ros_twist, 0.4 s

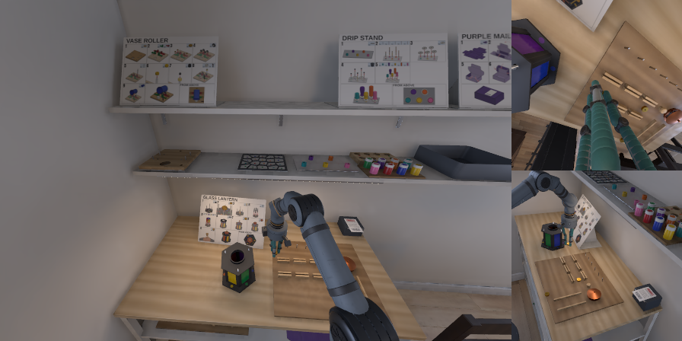R 632 103 121, 1 0 -100, 96 -28 1, 24. Base. Camera 31 174 918, 88 5 -47, 5 -100 0

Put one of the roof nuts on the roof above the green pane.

twist: {linear: {x: -0.107, y: 0.158, z: 0.105}, angular: {x: 0.00, y: 0.01, z: 1.55}}
gripper: {position: 0.014}
cmd_vel: {linear: {x: 0.000, y: 0.000}, angular: {z: 0.000}}
